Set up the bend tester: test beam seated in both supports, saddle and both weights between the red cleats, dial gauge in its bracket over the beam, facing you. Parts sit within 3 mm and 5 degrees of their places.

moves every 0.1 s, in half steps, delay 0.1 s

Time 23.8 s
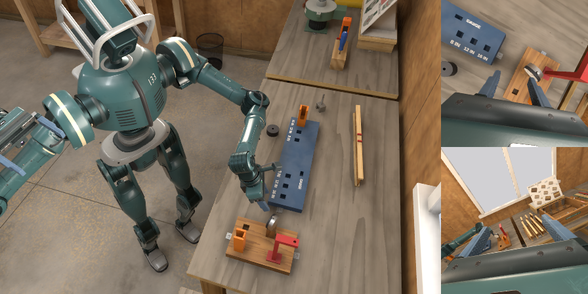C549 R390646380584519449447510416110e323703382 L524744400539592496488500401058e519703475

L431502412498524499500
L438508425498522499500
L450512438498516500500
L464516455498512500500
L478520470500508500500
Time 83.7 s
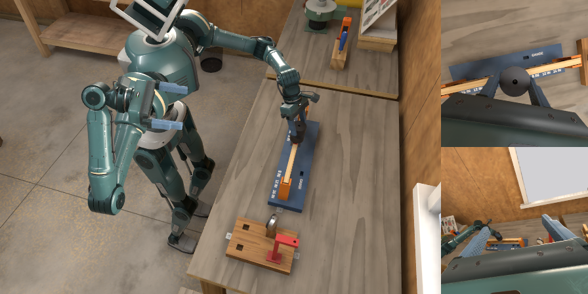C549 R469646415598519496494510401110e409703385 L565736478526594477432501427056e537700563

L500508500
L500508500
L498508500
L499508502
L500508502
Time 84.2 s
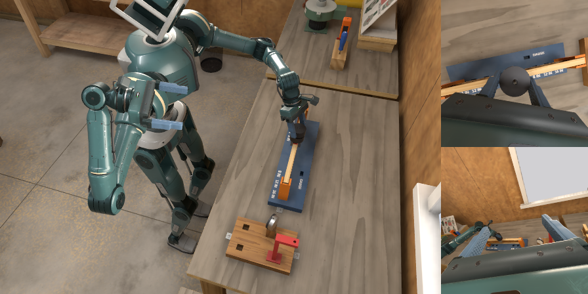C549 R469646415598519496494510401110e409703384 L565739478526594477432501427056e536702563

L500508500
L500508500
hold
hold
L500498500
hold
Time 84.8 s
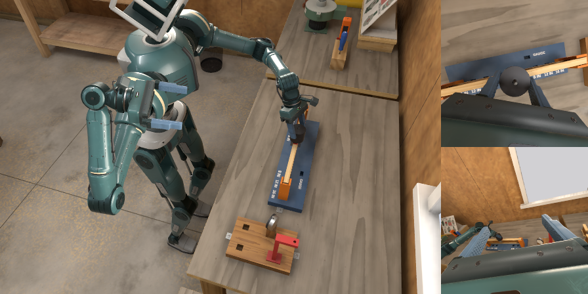C549 R469646415598519496494510401110e409703385 L565740478526594477432500427056e536702563

hold
hold
hold
L500500500500500500516
hold
L500502500
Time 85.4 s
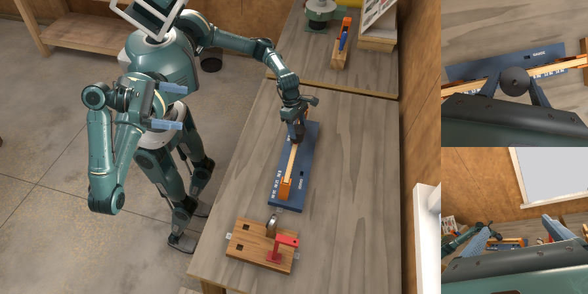C549 R469646415598519496494510401110e409703384 L565740478526594477432500427067e536702563

hold
hold
L500500500
L500492500
L500476500
L497456505
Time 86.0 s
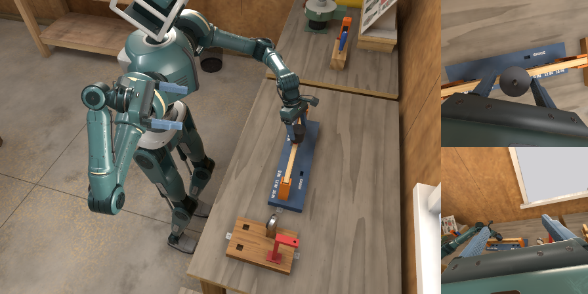C549 R469646415598519496494510401110e409703385 L565739478526594477432500427072e536701563

L496436516
L493436539500498500500
L487454571500496498500
L482472595500496498500
L480484602498496500500
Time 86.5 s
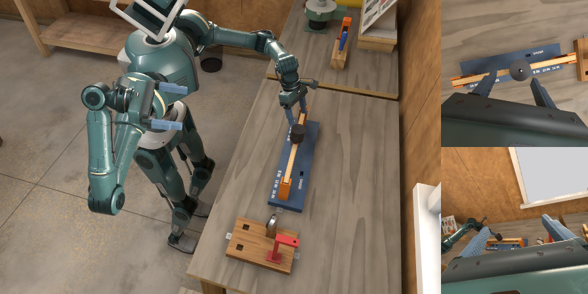C549 R469646415598519496494510401110e409703385 L563725489527593477433501425072e537696576

L480492602498494500500
L479496598500494500500
L482500587500496500500
L485506574
L489512556500498500500
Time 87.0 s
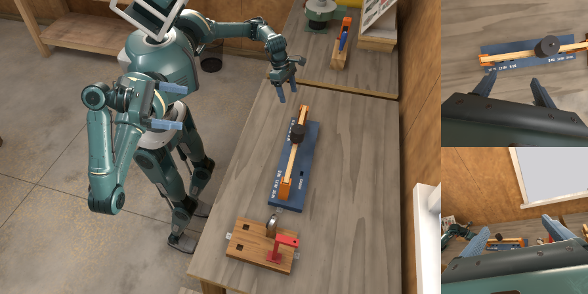C549 R469646415598519496494510401110e409703385 L558723515529593476437500423072e529696600

L491518539
L495516522500498502500
hold
L500502502
hold
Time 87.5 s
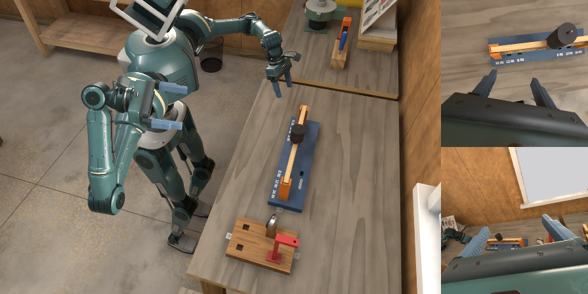C549 R469646415598519496494510401110e409703385 L556726523529593477438500422072e525696606

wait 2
R501500498502500500500
R505500495504500501500
R508500492509498502500
R510500489513498503500e510506498
R513502486515498502500e516502500
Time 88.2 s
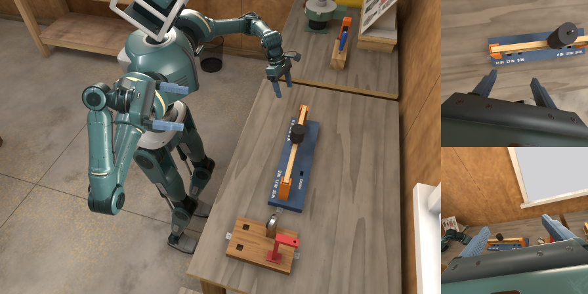C549 R470646414598520498495515401110e410703384 L556726523529593477438500422072e525696606

R518502483519498503500e518504500
R524504480524498504500e516506500
R527506477524498506500e516504500
R531508476527498508500e518504500
R537510474531498509500e525504500
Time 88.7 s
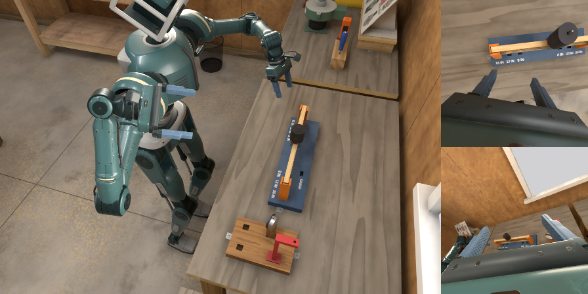C549 R477647409597525505496535406110e415705384 L556726523529593477438500422072e525696606

R543516473532498513500e527506500
R549520471534500514500e527504500
R555524474535500516500e529506499
R562530474535500518500e533504500
R566538477536500520500e535504501
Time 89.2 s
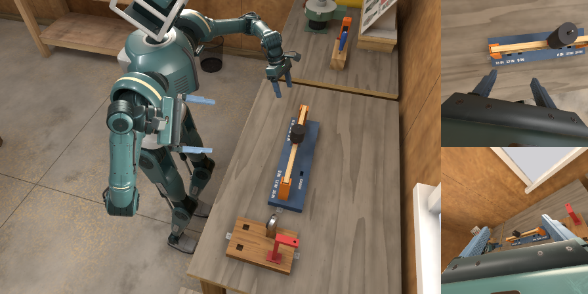C549 R490652401593534516490563423110e423706384 L556726523529593477438500422072e525696606

R571544480535502524500e537504501
R575550486533504527500e542500502
R576556491532506529500e540500502
R577562495530506530500e538498503
R578568499529506532500e540496504
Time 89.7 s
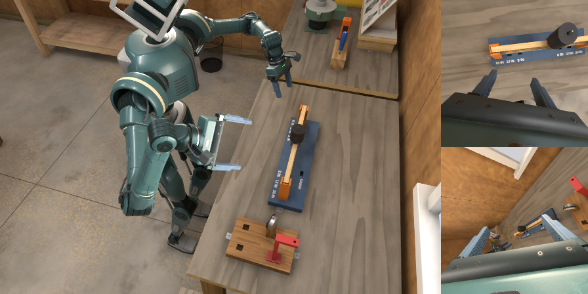C549 R510665397582550527470579447110e434706385 L556726523529593477438500422072e525696606

R579576503525508535500
R576580506520512538500
R568584510516514539500e543488506
R563586511512514538500e538486505
R556588509508516539500e538482505
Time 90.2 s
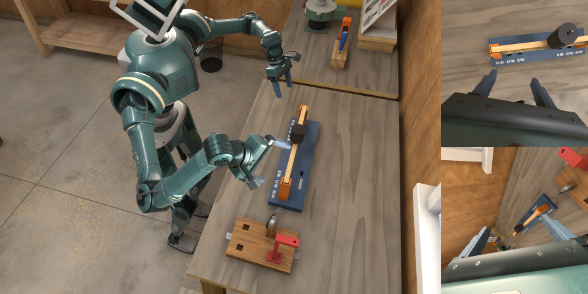C549 R531686399564570532438572468110e446703386 L556726523529593477438500422072e525696606

R549590506504518540500e539482507
R542588504499518537500e539482509
R533584498495520536500e537480509
R524580490492522535500e533478508
R517576484488524534500e533476508
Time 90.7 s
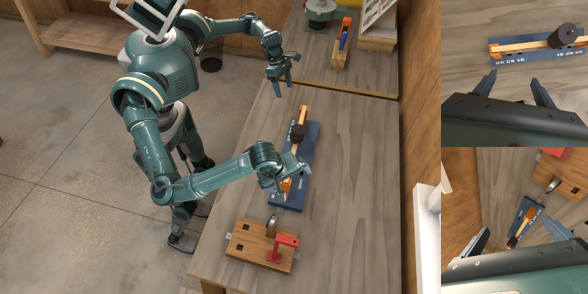C549 R543710399539589523412544482110e457698389 L556726523529593477438500422072e525696606

R511568477483524531500e531476509
R505560470480522528500e529476509
R500552465480522526500e527476510
R496542460479524524500e523472509
R493534454476524520500e523476509
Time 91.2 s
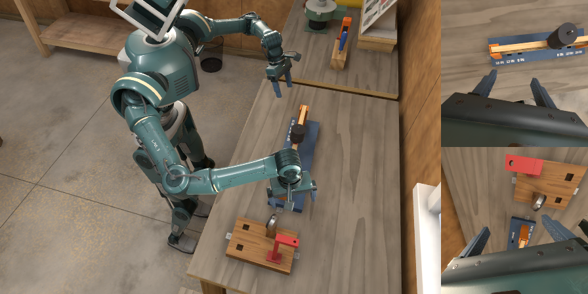C549 R546728391515599501401515499110e465691391 L556726523529593477438500422072e525696606

R490524451476522518500e519480510
R488518451477520516500e516478508
R488510451476518512500e516478506
R488504453478518510500e510480506
R489500455480516509500e512480507
